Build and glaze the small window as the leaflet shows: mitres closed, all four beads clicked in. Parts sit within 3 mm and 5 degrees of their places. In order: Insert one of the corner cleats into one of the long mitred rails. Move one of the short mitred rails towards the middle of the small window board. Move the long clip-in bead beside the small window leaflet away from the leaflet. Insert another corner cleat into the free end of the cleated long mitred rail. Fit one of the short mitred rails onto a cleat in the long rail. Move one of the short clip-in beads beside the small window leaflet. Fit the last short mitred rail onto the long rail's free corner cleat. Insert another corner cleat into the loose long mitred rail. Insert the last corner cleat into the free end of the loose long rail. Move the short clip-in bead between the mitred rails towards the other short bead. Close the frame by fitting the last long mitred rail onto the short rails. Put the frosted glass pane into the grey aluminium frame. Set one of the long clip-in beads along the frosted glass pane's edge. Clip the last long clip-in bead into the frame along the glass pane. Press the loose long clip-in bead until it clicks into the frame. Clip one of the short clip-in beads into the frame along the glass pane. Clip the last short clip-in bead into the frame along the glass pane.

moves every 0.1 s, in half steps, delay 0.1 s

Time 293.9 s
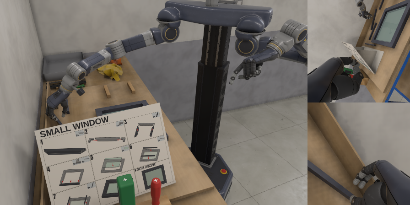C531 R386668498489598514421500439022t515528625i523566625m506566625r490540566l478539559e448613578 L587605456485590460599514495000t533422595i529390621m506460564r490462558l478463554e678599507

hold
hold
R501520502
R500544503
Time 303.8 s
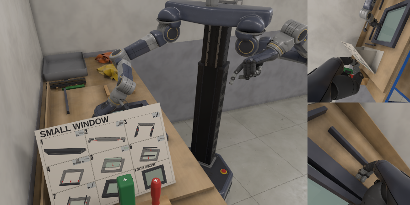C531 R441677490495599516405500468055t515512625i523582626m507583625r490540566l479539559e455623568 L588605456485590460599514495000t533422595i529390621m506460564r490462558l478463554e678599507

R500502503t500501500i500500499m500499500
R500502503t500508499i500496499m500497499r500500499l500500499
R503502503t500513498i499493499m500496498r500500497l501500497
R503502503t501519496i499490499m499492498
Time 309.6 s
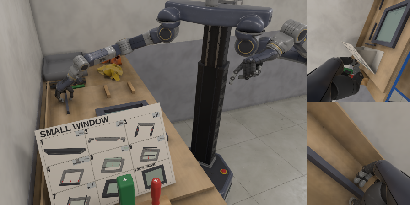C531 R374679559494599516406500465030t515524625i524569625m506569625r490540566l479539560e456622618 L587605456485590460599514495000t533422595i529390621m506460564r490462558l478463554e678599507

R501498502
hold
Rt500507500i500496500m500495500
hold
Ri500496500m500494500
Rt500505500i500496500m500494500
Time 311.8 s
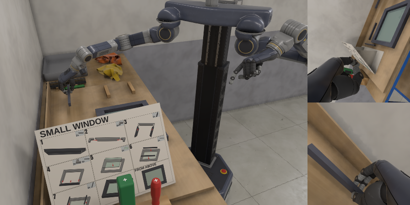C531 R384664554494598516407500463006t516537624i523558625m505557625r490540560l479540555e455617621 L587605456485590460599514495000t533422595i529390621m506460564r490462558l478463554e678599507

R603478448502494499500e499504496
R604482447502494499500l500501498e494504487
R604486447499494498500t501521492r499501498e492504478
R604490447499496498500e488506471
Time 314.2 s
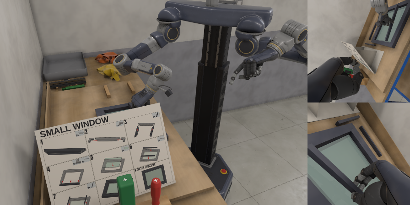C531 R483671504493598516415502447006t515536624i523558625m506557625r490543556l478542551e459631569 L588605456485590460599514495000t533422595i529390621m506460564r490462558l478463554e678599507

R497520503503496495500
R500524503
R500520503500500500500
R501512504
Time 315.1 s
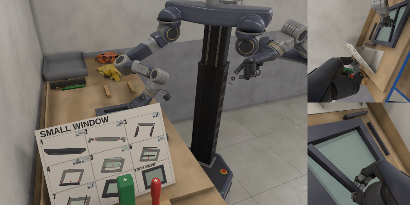C531 R483677504496598520417508444006t515536624i523558625m506557625r490543556l478542551e459633571 L588605456485590460599514495000t533422595i529390621m506460564r490462558l478463554e678599507

Rt500499500i500501500m500501500
Rt500498500i500503500m500502500
Rt500498500i500504500m500504500
Rt500497500i500504500m500504500
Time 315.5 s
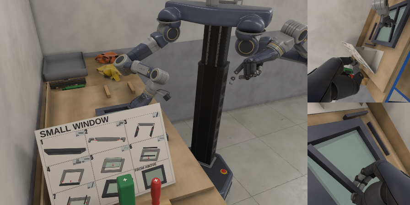C531 R483677504496598520417508444010t515534624i524560625m506559625r490543556l478542551e459633571 L588605456485590460599514495000t533422595i529390621m506460564r490462558l478463554e678599507

Rt500488500i500512500m500512500r500498504l500498504
Rt500481500i500518500m500518500l500499503
Rt500481500i500518500m500519500r500498507l501498506
Rr500500504l501499502
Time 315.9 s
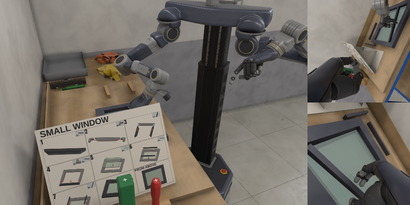C531 R483677504496598520417508444039t515520625i524575625m506574625r490541559l478541554e459633572 L588605456485590460599514495000t533422595i529390621m506460564r490462558l478463554e678599507

Rr500500503l500500502
Rr500500502l500500502
Rr500500502
Rr500500502
Ri500501501r500500502l500500502
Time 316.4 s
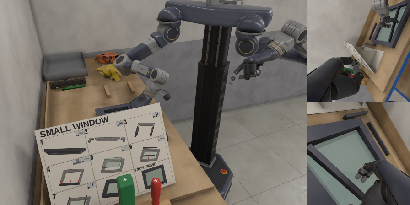C531 R483677504496598519417508444056t515511624i524582625m506582625r490541564l478540558e459633571 L588605456485590460599514495000t533422595i529390621m506460564r490462558l478463554e678599507

hold
R498500501502502499500r500499501
R497498500505512491500i500502500e501498492
R494494500507522481500
R492492499511528475500
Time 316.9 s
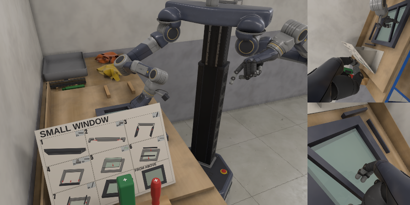C531 R483676504502598522415513450056t515511624i524582626m506582625r490540566l478540559e459632571 L588605456485590460599514495000t533422595i529390621m506460564r490462558l478463554e678599507

R494492502511528475500
R512492508507520481500e500494487
R533494514504512489500i500499500l501499500e493482485
R544496518502506496500e494482484
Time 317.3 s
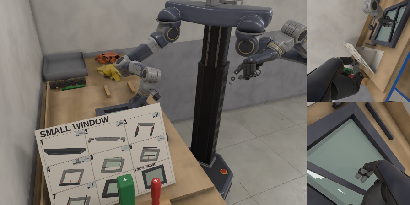C531 R485675505522594526410530467057t515511624i524583626m506582625r490540566l478540559e460633568 L587606456485590460599514495000t533422595i529390621m506460564r490462558l478463554e678599507

R549498519e496484483
R543500517e496480483
R532500513e494478484
R522500508500500503500e496480483
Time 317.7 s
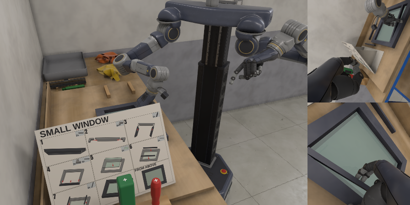C531 R494674508523594526410531468056t515511624i524582626m506583625r490540566l479539559e459629565 L588605456485590460599514495000t533422595i529390621m506460564r490462558l478463554e678599507

R516500507496500508500e497480481
R509502505493500519500e496464470
R507506505490500532500e498454454
R504506505490500535500e508456447
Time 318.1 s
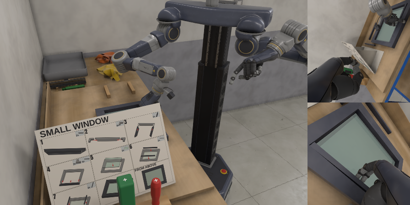C531 R497675509512597523407519468056t515511624i524582626m506583625r490540566l479539559e458623560 L588605456485590460599514495000t533422595i529390621m506460564r490462558l478463554e678599507

R503506503490500529500e513464453
R500502503494500518500
R500500503
hold
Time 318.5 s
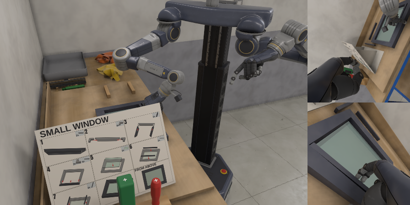C531 R497676509494598517406500467056t515511624i524582626m506583625r490540566l479539559e460616551 L588606456485590460599514495000t533422595i529390621m506460564r490462558l478463554e678599507

hold
R500500503t500504500i500496500m500496500e497490497
R500502503t500512500i500488500m500488500e498484494
R498502501t500502500i500499500m500499500e499484493
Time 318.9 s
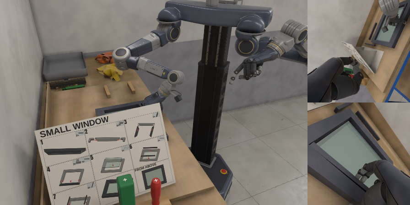C531 R497676509494598517406500467052t515513624i524580626m506581625r490540566l479539559e460615550 L588605456485590460599514495000t533422595i529390621m506460564r490462558l478463554e678599507

R498502501t500509499i500497499m500497499r500501499l500501499e499484493
R500502503t500503500i500496500m500496500r500501500l500501500e499484493
Ri500495500m500496501e501482492
R500502503t500498500i500496500m500496501r500500501l500500501e501482492
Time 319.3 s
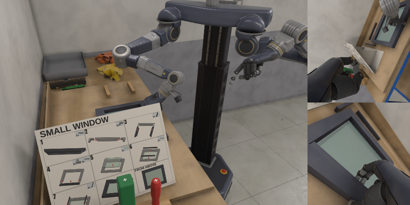C531 R497677509494598517406500467039t515519624i524574626m506574625r490541566l479540559e460612549 L588605456485590460599514495000t533422595i529390621m506460564r490462558l478463554e678599507

R500504503t500505499m500499499e501484492
R500504503t501513498i499494499m500495498r500500498l500500498e502488493
Rt502522495i499491498m500493497r500500497e500486494
R500504503t502522495i499490498m500492498l501500497
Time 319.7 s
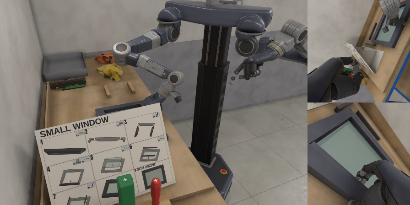C531 R497677509494598517406500467037t515520624i523573625m506573625r490541565l479540559e460608547 L588605456485590460599514495000t533422595i529390621m506460564r490462558l478463554e678599507

Rt502522495i499489498m500490498r500500497l501501498
Ri499489498r500500497l501501498
Rm500491497l500500498
Rt501516497i499492499m500493498l500500498
R500500503t500506499i500497499m500498499r500500501l500500501e500494497
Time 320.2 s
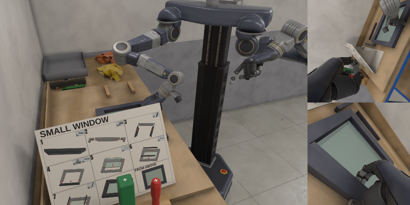C531 R497677509494598517406500467036t515521624i523572625m506572625r490541561l479540555e460607546 L588605456485590460599514495000t533422595i529390621m506460564r490462558l478463554e678599507

R500496503t500499500i500501500m500501500e502484493
R500490503t500498500i500503500m500502500e498474494
R500482503t500497500i500503500m500503500e498468494
R500466503t500496500i500504500m500504500e499458493
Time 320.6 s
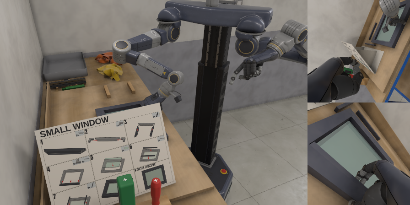C531 R497677509494598517406500467040t515519624i523574625m506574625r490540562l479540556e461603545 L588606456485590460599514495000t533422595i529390621m506460564r490462558l478463554e678599507

R500452503t500492500i500507500m500507500r500500502l500499501e498442494
R500448503t500494500m500506500l500499502e502436493 Le499498498
R500452503l500499503e506442495
R500472503r500500502l500500502e502462499
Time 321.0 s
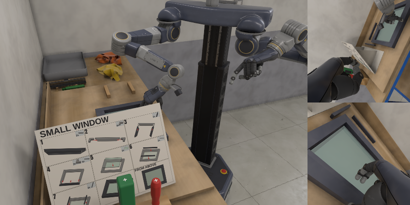C531 R497667509494598517406500467053t515512624i523581625m506581625r491540564l479540557e461592544 L588605456485590460599514495000t533422595i529390621m506460564r490462558l478463554e678599507

R500490503
Rl500500501
hold
R500502503t500505500i500496500m500496500
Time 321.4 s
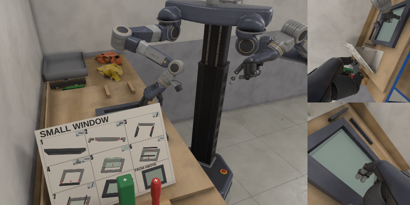C531 R497664509494598517406500467055t515511624i523582625m506582625r491540565l479539559e461587544 L588606456485590460599514495000t533422595i529390621m506460564r490462558l478463554e678599507

R493510504i500495500m500495500
R488520505t500505500i500495500
R485526504t500504500i500495500m500495500
R485526504t500504500i500495500m500495500
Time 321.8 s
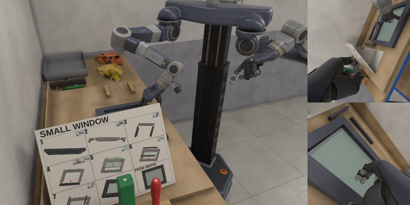C531 R496666509494598517406500467047t515516624i523577625m506578625r491540566l478539560e461588544 L588605456485590460599514495000t533422595i529390621m506460564r490462558l478463554e678599507

R487524506t500504500i500495500m500495500
R490522506t500504500i500495500m500495500
R495516504t500504500i500495500m500495500
R500512503t500504500i500495500m500495500
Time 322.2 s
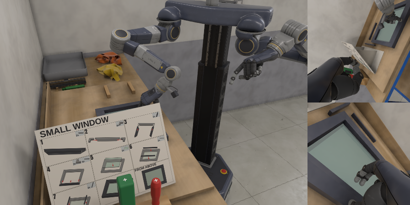C531 R493672510494598517406500467036t515520624i523571625m506572625r491540566l478539560e459591546 L588605456485590460599514495000t533422595i529390621m506460564r490462558l478463554e678599507

R500510503t500504500i500495500m500495500
R500512503t501505500i500495500m500495500
R498514504i500495500m500495500
Rt502505500i500495500m500495500
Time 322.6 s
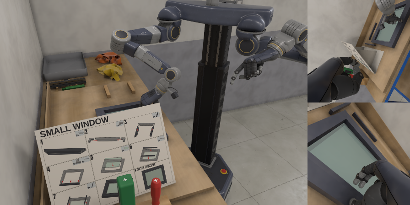C531 R493673510495598517406501467027t513523624i523565625m506566625r491540566l478539560e459592546 L588605456485590460599514495000t533422595i529390621m506460564r490462558l478463554e678599507

Rt502505500i500495500m500495500
Ri500495500m500495500
Rt502506500i500495500m500495500
Rt503507500i500495500m500495500
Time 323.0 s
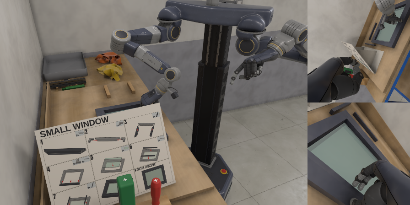C531 R493673510496598517406501467020t512524624i523559625m506559625r491540566l478539560e459592546 L588606456485590460599514495000t533422595i529390621m506460564r490462558l478463554e678599507

Ri500494500m500495500
R495502507t503509500i500494500m500495500e503494495 Le500498500
R494482505t502510499i500494499m500496500e498482501
R476470496t501508499m500497500e490472513
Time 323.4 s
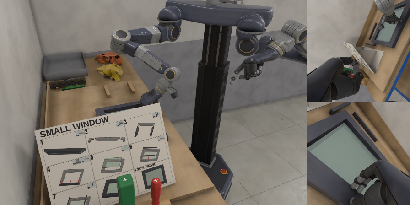C531 R493673510495598517406501467010t514528625i524554626m506553625r491540566l478539560e459591546 L588606456485590460599514495000t533422595i529390621m506460564r490462558l478463554e678599507

R446474485t500506500
R424488478498500501500
R414496475t500504500
R411498475t500506500e481484539
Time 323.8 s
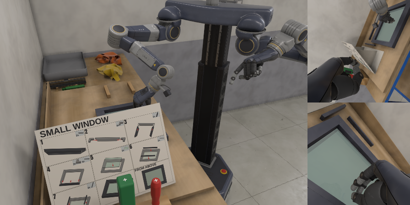C531 R482668506494598517406500467000t515537625i524550625m506550625r491540566l478539560e455586552 L588605456485590460599514495000t533422595i529390621m506460564r490462558l478463554e678599508

R411498475e487484532
R413498474t500502499i500499500m500499499
R413498474t501509497i499496499m500496498r500500499l500500498
R417500476t502516493i497492497m499492496r500500497l501500497
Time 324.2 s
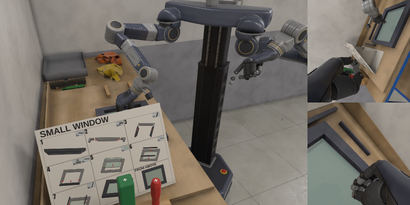C531 R463668500494598517406500467000t515540625i524551625m506551625r491540566l478539560e452584559 L587605456485590460599514495000t533422595i529390621m506460564r490462558l478463554e678599507

R417500476t502521491i497490496m499490495e496500508
R435508481r500500497l501501497
R467522491r499500497
R490526498t502518492i497491496l500500498
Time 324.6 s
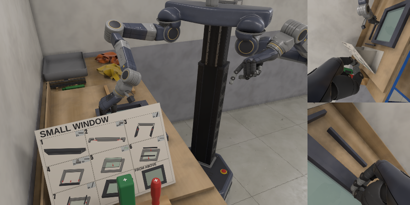C531 R446669494495598517406501467000t515543623i524549625m507549625r491540563l479540557e450585562 L588605456485590460599514495000t533422595i529390621m506460564r490462558l478463554e678599507

R500518500r500500497l500500498
R500510503l500500498
R500512503r500501497l500501498
R500514503l500501498
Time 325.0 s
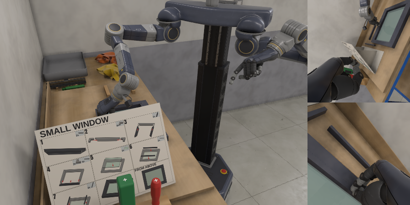C531 R444673493494598517406500467000t515543623i524548625m507549625r490540559l479540554e450587561 L588605456485590460599514495000t533422595i529390621m506460564r490462558l478463554e678599507

Rl500501498
Rr500501498
Rl500501499
Rr500501499
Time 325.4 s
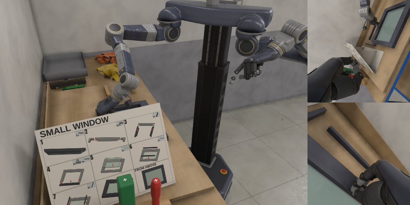C531 R444673493494599516406499467000t515542624i523547624m507548625r490541557l478541551e450588561 L588605456485590460599514495000t533422595i529390621m506460564r490462558l478463554e678599507

Rr499502499
hold
R503500503t502516493i498496498m498495496r500501501
R503478503t501503498i501507501m499504499r500498504l500500502
R488458492t500487501i502515501m500513501r500498507l501497505e503474497
R470448473t500481501i501516501m501519501r500498508l501497507
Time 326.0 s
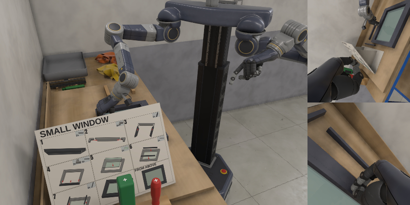C531 R443670492495598517406500467000t515543623i524552625m506551624r490542558l478542552e450587562 L587606456485590460599514495000t533422595i529390621m506460564r490462558l478463554e678599507

R453458453i500513500m500516501l501498506
R438480442i499509500r500499503
R432500437r500500502l500500502e521524454
R433514436498500501500r500500501e527532448
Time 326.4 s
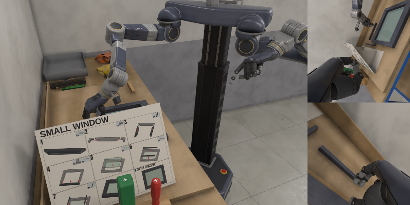C531 R432663481495598517406501467028t515525624i524567625m507569625r490540565l479539559e452585557 L588605456485590460599514495000t533422595i529390621m506460564r490462558l478463554e678599507

R444520445e529540447
R459518461e528536458
R476512478e520526471
R489504493e510512487
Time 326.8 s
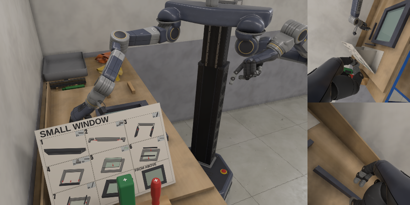C531 R421667470495598517405501467029t515524624i524569626m506569625r490540566l478539560e458593547 L587605456485590460599514495000t533422595i529390621m506460564r490462558l478463554e678599507

Re503504495
hold
hold
R501524502
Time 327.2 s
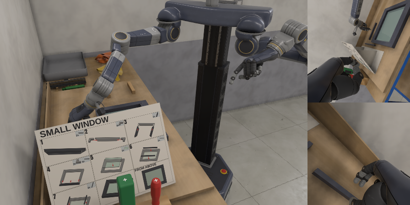C531 R420667469494598516406500467029t515524624i524569626m506569625r490540566l478539560e460594545 L588605456485590460599514495000t533422595i529390621m506460564r490462558l478463554e678599507

R503548503497502500500
R503554503
R500544503500500500500
R500526503
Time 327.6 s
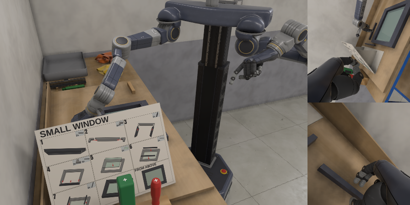C531 R421677469495599516405500468029t515524624i524569626m506569625r490540566l478539560e461599544 L588605456485590460599514495000t533422595i529390621m506460564r490462558l478463554e678599507

hold
hold
hold
Rt500503501i500495500m500496501
Rt500504500i500494500m500496500
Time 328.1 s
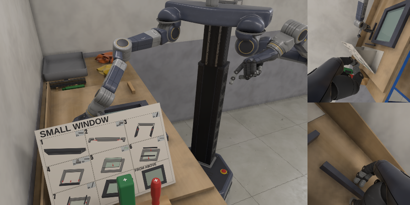C531 R420679469494599516405500468029t515524624i524569626m506569625r490540566l478539560e462601544 L588605456485590460599514495000t533422595i529390621m506460564r490462558l478463554e678599507

Rt500505500i500494500m500495500
Rt500505500i500494500m500494500
Rt500504500i500494500m500495500
Rt500504500i500494500m500495500
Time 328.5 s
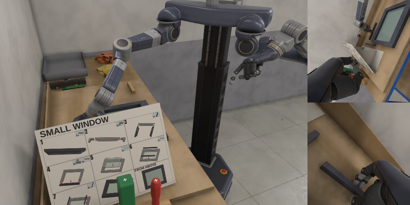C531 R420679469494599516405500468017t515530624i524561626m506562626r490540566l478539560e462601544 L588605456485590460599514495000t533422595i529390621m506460564r490462558l478463554e678599507

Rt500504500i500494500m500494500
Rt500504500i500494500m500495500
Rt500499500i500498499m500494500
Rt500502500i499497499m500499500
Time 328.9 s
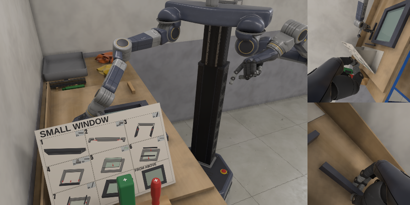C531 R420679469494599516405500468009t515532625i524556627m506557626r490540566l478539560e462601544 L588605456485590460599514495000t533422595i529390621m506460564r490462558l478463554e678599507

Rt501510497i498494498m500496498r500500499l501500499
Rt502519494i498491497m499494496r500500497l501500497
Rt502523492i498489496m499491495
Rt502521492r500500497l501500497
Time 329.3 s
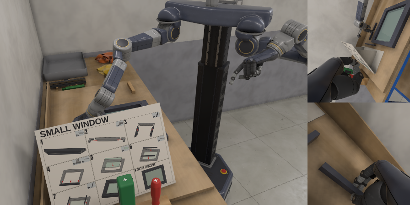C531 R421679469494599516405500468007t515533624i524555626m506555625r490540564l479539558e462601544 L588605456485590460599514495000t533422595i529390621m506460564r490462558l478463554e678599507

Rt502521492i497489495r500500497l501500497
hold
R500494503r500500497l500500498
R500474503i498488496r500501497l500500498
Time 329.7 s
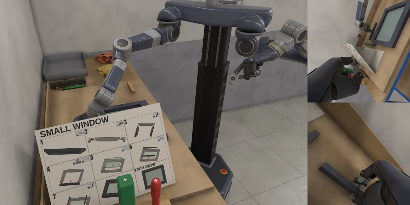C531 R421679469494599516405500468006t515534624i523555626m506555625r490540561l479539555e462601544 L588605456485590460599514495000t533422595i529390621m506460564r490462558l478463554e678599507

R503450503500498500500e492464506
R517436504500486500500
R532438510500472500500m499490495r500501498l500501499
R551454512500452500500
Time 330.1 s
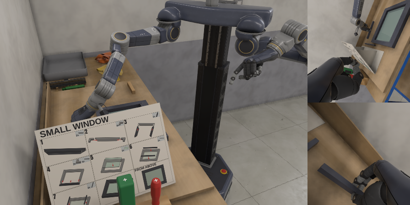C531 R423668469493599516408500461006t515534624i524555626m506556625r490541558l479539553e459594546 L588605456485590460599514495000t533422595i529390621m506460564r490462558l478463554e678599508

R568470513500438500500e467462564
R575480515499432498500r499501499l500501499e472468563
R577486517499430498500e476480559
R575490515500428500500e481486555
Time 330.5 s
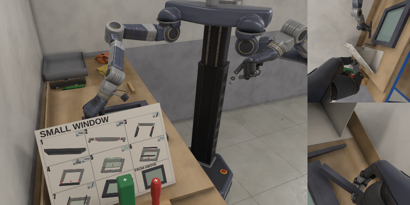C531 R437662472486599510436499423006t515534624i524555626m506556625r490542557l478541552e451585560 L588605456485590460599514495000t533422595i529390621m506460564r490462558l478463554e678599507

R575496515500428500500e486492546
R577500514500430500500e490496537
R577506514502430499500e492502530
R574510514500428497500e494510521
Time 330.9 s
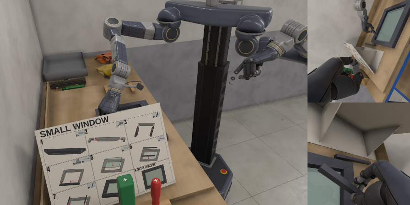C531 R454662475482598502485499401006t515534624i524555626m506556625r490542556l478541551e448583570 L588605456485590460599514495000t533422595i529390621m506460564r490462558l478463554e678599507

R574516514499428498500e492522522
R573520515499430498500e493540516
R568522513499434498500
R553532510500450500500
